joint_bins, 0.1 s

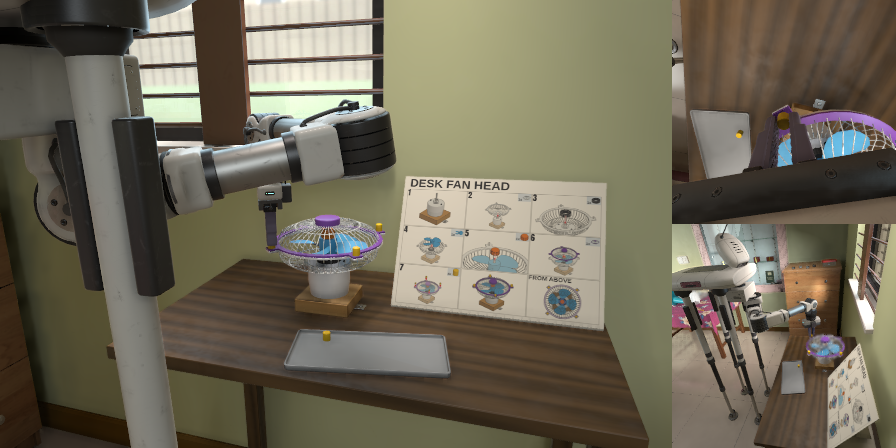R joints 70 99 -86 122 -80 88 115, 645 -62 936, 0 0 -100, 89 45 0, 14. Torso joints 622. Base. Camera -284 -505 1234, 92 30 -26, 30 -95 -2

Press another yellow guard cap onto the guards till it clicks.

128 128 128 128 128 128 128 72 128 128 128 128
